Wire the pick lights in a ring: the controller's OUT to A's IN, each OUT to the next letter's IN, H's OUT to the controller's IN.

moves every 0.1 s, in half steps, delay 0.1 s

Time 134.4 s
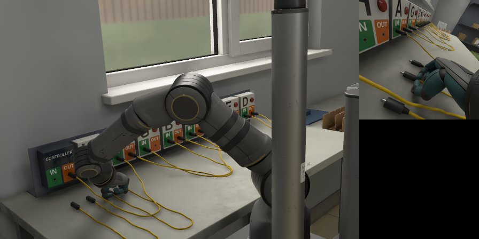C515 R446623511472589536579500562000t515529590i516545591m505537561e502543451

R484448519497502501500m500500497
R471436534497504498500
R455442552495504497500m500500497
R445456565495504497500
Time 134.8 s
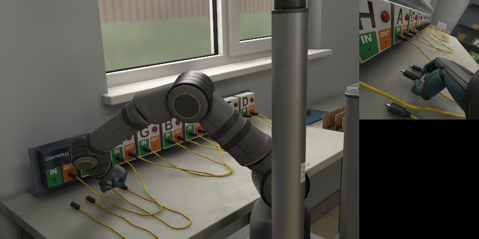C515 R443616514473590535579500561000t515530590i516544591m505537557e502543453

R446474563497504498500
R455488552497504498500m500500498
R471494534
R484498519
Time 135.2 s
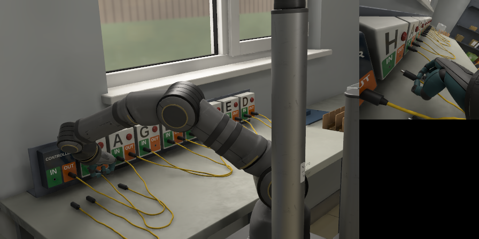C515 R436612522475591534581500559000t515530590i516544591m506537555e497549457

Rm500501498
hold
hold
hold
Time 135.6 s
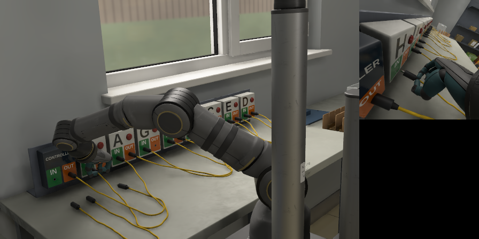C515 R434611524476591534581500559000t515530590i516544591m506538553e495552459

R497502505
R493504508
R491504511
R491502511
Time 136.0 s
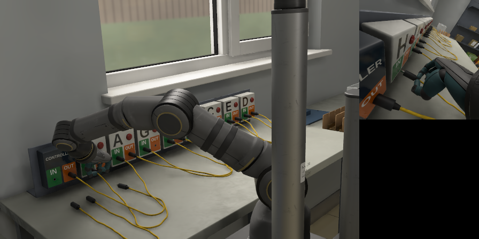C515 R433612525476591534581500559000t515530590i516544591m506538553e494552460

R492496514
R492492514
R490492517
R487492518
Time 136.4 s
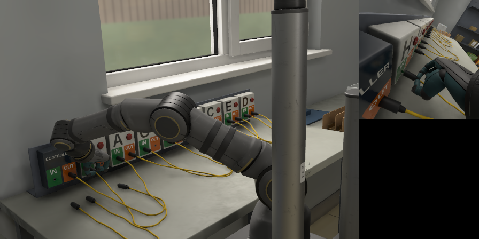C515 R432612526476591534581500559000t514530590i516544591m506538553e493555461

R484496523
R482498522
R483498520
R489500514
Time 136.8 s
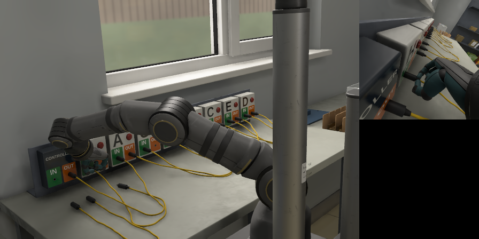C515 R430611528476591533581500558000t513530590i516544591m506538553e492557463

hold
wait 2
R495498509t503508496i502491495m500500501
R501498503t502502499i500499499m500499504
R504498500t502495501i499508501m500498505
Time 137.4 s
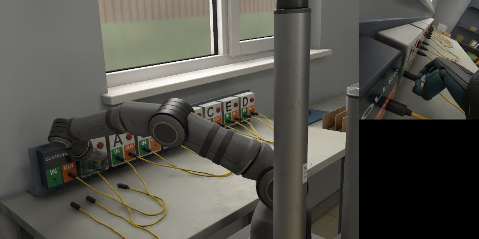C515 R430611528476591534581500559000t513531590i516545591m506538553e492558463

R507496497t502492502i499511501m500499505
R514486492t502491502i499511501
R522472483t501492501i499506500m500500505
R545462476502498501500t500498500
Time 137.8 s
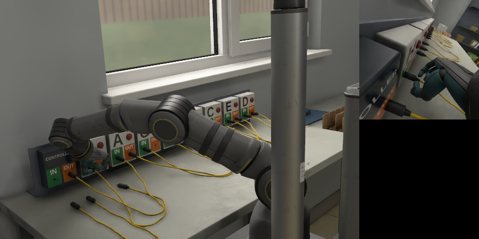C515 R431611528475591534581500559008t514525591i515554592m506536558e493556462

R570462469i500499500
R595476466503498502500t500502499i500499500
R609496465502498501500
R607526469502498501500
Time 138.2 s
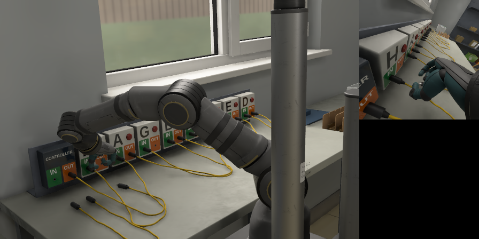C515 R441605523474590535580500560011t514523591i514556592m506536562e503542455

R593550474502496501500
R567562482502496501500
R542560488
R523544493502498501500
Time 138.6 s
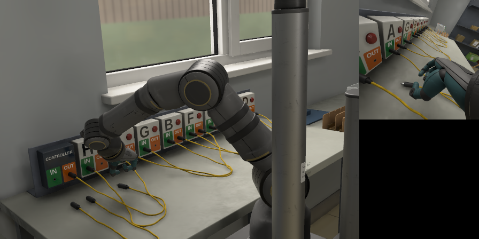C515 R453610519473589536579500561010t514523590i514556592m506536562e510536453

hold
hold
hold
hold
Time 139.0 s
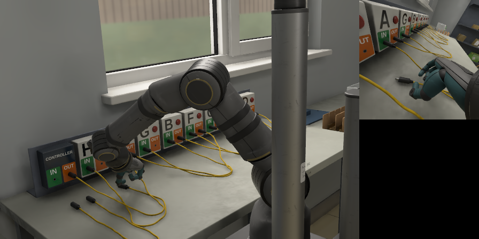C515 R456616518472589536579500562010t514523590i514556592m506536562e510536452

hold
R501510510499488502500
R499520518499474502500
R498528522500462500500
R498532520500460500500t500502500i500497500
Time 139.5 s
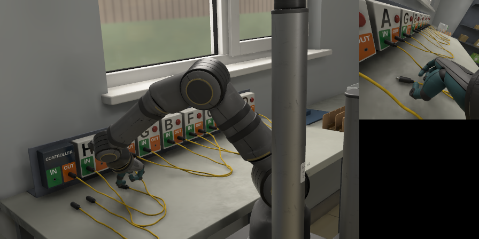C515 R456617519470589535576500565010t514523590i514556592m506536562e511536452

R498530515500468500500t500504500i501495500
R499526509500478500500
Rt500503500i501495500
R499510502t500502500i500495500
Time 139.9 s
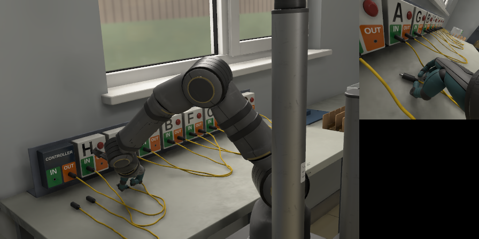C515 R455622521464589528562500578005t515526590i515551592m506536562e511535453

Rt500502500i500495500
Rt500502500i500495500
Rt500503500i501495499
Rt500503500i501495499
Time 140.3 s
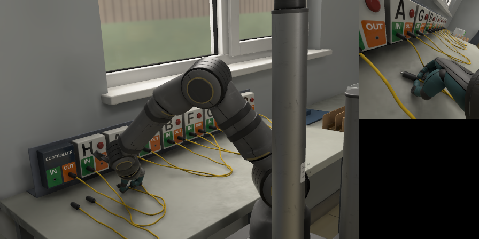C515 R455623521464589528561500579001t515528590i515547592m506536562e511535453

Rt500501499i500497499
Rt501506497i501494496m500500498
R501496503t501511494i502490493m500500497
R502480501i502489493
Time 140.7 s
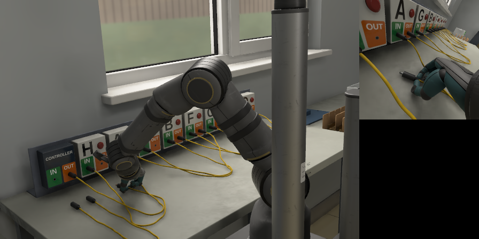C515 R455623521464589528561500579000t515529590i516544592m506536562e511535453

R502458504m500500497
R506426506497504501500m500500497
R514402515498510499500t501511495
R535402539498514499500m500500497
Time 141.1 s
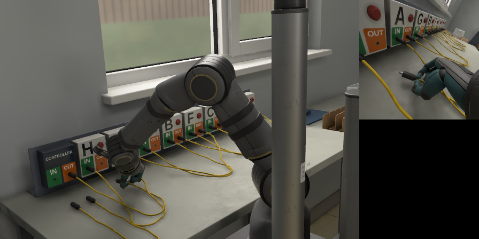C515 R455617522464589528562500579000t514530590i517543591m506536557e516533453

R557420564498516499500
R578450588497518498500
R590472603497518498500m500500498
R596488609498518496500
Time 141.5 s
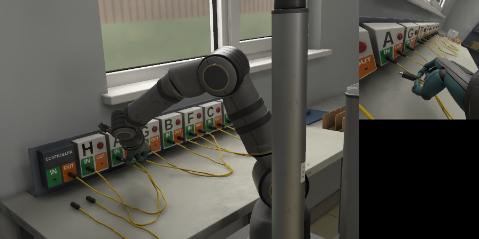C515 R462605529466589530567501574000t514530590i517544591m506536555e521530455

R598498612499518497500
R592506616499518497500
R585514619498518499500m500501499
R562528619498518499500
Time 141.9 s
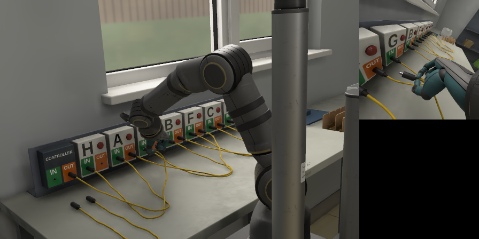C515 R478604548471590532575500567000t514530590i517544591m506536554e521531461

R539540614498518499500
R511542598499514497500
R493534578
R487520548500504500500
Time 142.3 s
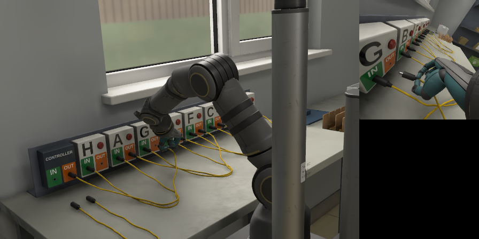C515 R484609563474591533580501560000t514530590i517544591m506537553e515536469

hold
R496502511
hold
R501500503
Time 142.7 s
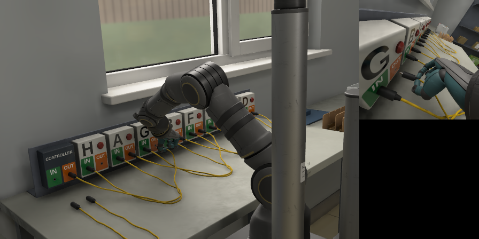C515 R482612569475591533581501559000t514530590i517544591m506537553e511541473

hold
hold
R502498504
R502498508
R499498509
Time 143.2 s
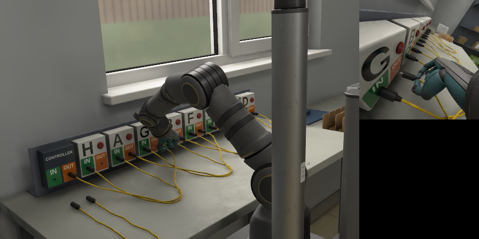C515 R482612569475591533581501559000t514530590i517544591m506537553e511541473

R497498510
R495498509
R492498509
R490498508
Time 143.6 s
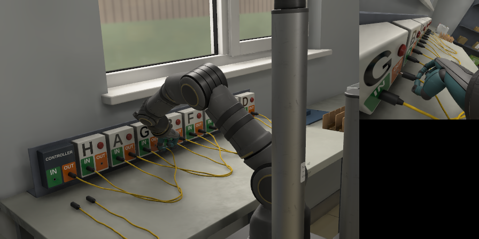C515 R482611571475591533581501559000t514530590i517544591m506537553e511541474

R486498508
R482498510
R478500513
R476500516
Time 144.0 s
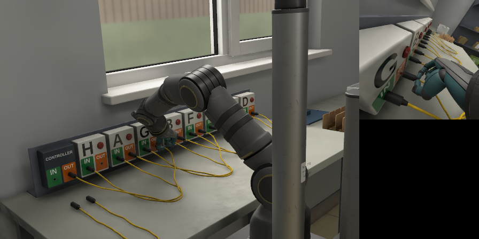C515 R480611572475591533581501559000t513531590i517544591m506537553e510543475

R475500518
hold
R483502513
hold
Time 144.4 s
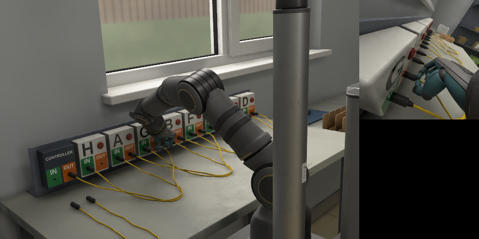C515 R479611573476591533581501558000t512531590i517544591m506537553e508545477

R487500511
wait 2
R492500505t503509496i501491495m500500501
R496500500t503502498i500499498m500500504
R500500496t502495501i499508500m500498506
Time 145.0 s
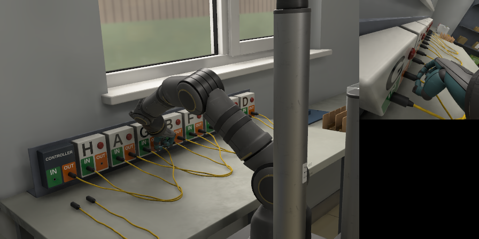C515 R479611573475591534581501558000t512531590i517544591m506537553e508545477

R502496492t502492502i499511501m500498507
R509482485t501491502i498511500m500500506
R513466475t500495500i498507500
R499458451i499502500
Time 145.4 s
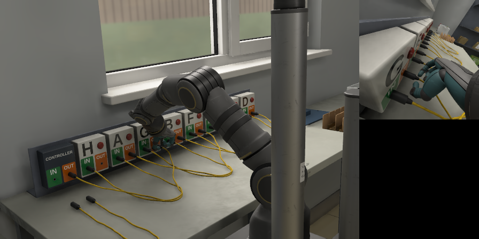C515 R479610572475591533581501559010t514523591i515555592m506536561e509543476

R478460424
R456474402
R439486389500500500500
R429496385
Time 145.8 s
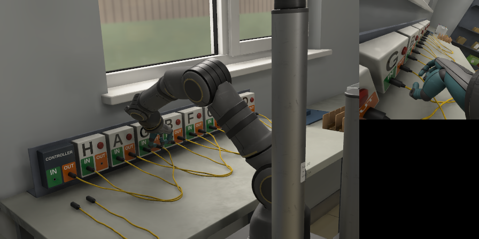C515 R476605561475591534581501559011t514523590i514556592m506537562e512538469

R425500383502500501500
R425502383
R425502383502498501500
R424504382
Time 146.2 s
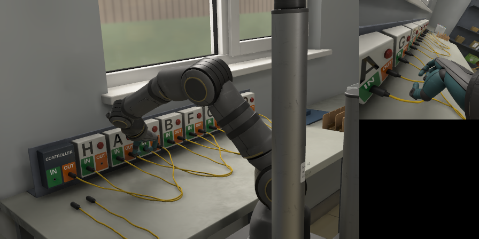C515 R463604541474590535581500559011t514523590i514556592m506537562e511536459

R424504382502498501500
R424504382
R424502382502498501500e478512471
R423502384
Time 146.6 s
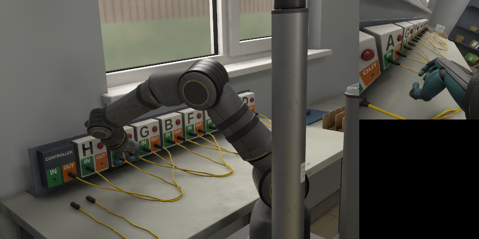C515 R453605525474590535580500560011t514523590i514556592m506537562e510537455

R424506385
R431524393502498501500
R440544406
R455558431502498501500
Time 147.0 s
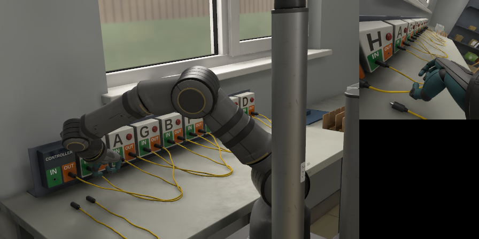C515 R441607507473589536580500560011t514523590i514556592m506537562e505540450

R471560455
R486546477
hold
hold
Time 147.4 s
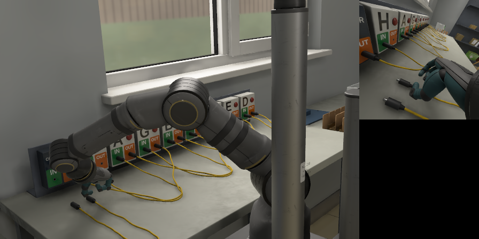C515 R436615500473589536579499561011t514523590i514556592m506537562e500544447

hold
hold
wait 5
R499510506
R496520507500498500500
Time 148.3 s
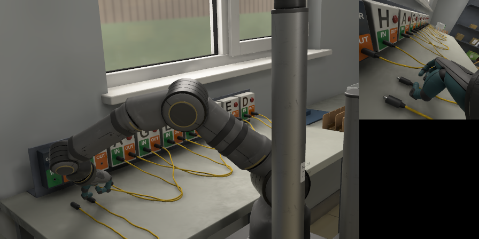C515 R436616500473589536579500561011t514523590i514556592m506537562e500545447

R494530510
R493532508t500502500i500497500
R496530507t501505500i501495500
R497524505i501495500
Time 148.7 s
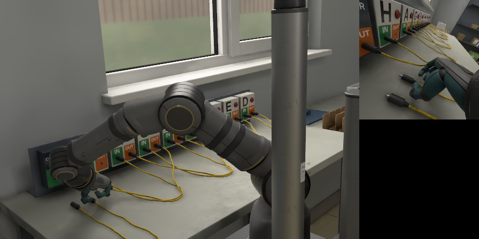C515 R435621501472589536579500562009t514524590i515554592m506537562e498547447

Ri500495500
Rt500502500i500495500
Ri501495500
R502500501t500501500i501495500
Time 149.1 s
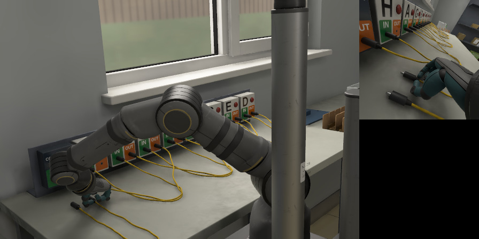C515 R435623501472589536579500562002t515528590i515549592m506537562e497548447

R502500501t500503500i501495499
Ri501495499
Rt500501499i500498499
Rt500505497i500495497m500500499
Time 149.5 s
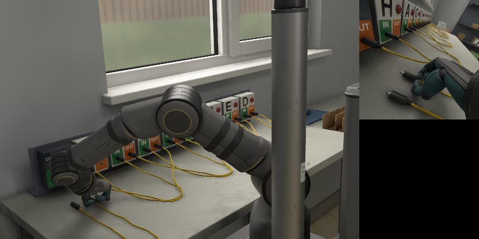C515 R435623501472589536579500562000t515529591i516545592m506537562e497548447

R501498503t501510495i502490494m500500497
R501482503t501512494i502489493
R501460503i502490494m500500497
R503426507t501510495i502491494m500500497
